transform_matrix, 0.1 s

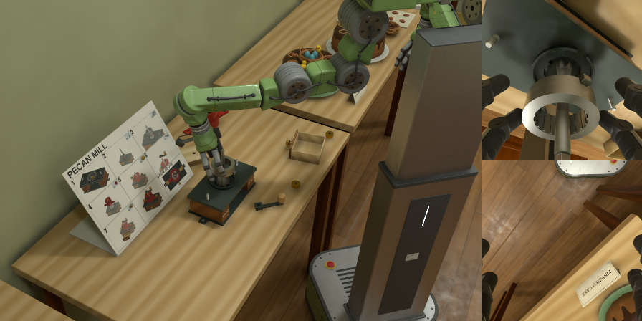R 341 -185 1082, 0 0 -100, 0 100 0, 126, tips 18 -74 147, 18 74 147, -18 74 147, -18 -74 147. L 76 624 969, -4 -29 -96, 99 -16 1, 96, tips 18 56 147, 18 -56 147, -18 -43 148, -18 43 148. Base. Camera -1205 864 2078, 74 -18 -64, -23 -97 1
right matrix: -1.000 0.000 0.001 0.341 0.000 1.000 0.000 -0.185 -0.001 0.000 -1.000 1.082; gripper: 0.126; thumb: 0.018 -0.074 0.147; index: 0.018 0.074 0.147; middle: -0.018 0.074 0.147; ring: -0.018 -0.074 0.147
left matrix: 0.159 0.986 -0.042 0.076 0.943 -0.165 -0.290 0.624 -0.293 0.007 -0.956 0.969; gripper: 0.096; thumb: 0.018 0.056 0.147; index: 0.018 -0.056 0.147; middle: -0.018 -0.043 0.148; ring: -0.018 0.043 0.148
base: 0.000 0.000 0.000

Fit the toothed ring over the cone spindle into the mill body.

right matrix: -1.000 0.000 0.000 0.341 0.000 1.000 -0.001 -0.185 0.000 -0.001 -1.000 1.082
left matrix: 0.162 0.986 -0.041 0.077 0.945 -0.167 -0.282 0.624 -0.285 0.007 -0.958 0.938; middle: -0.018 -0.031 0.146; ring: -0.018 0.030 0.146
